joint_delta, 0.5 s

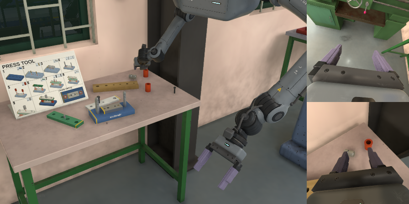R joints -53 10 12 93 54 -60 -101, -106 -572 99, -45 -61 -65, -81 59 0, 59. L joints 66 64 -123 94 14 -22 -89, 528 378 194, 73 -13 -67, -18 -98 0, 94. Torso joints 677. Base. Camera 1185 748 854, -64 -60 -48, -69 73 1

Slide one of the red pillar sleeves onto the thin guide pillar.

R550444671394349485587500 L499499500499501500500500 B500500500
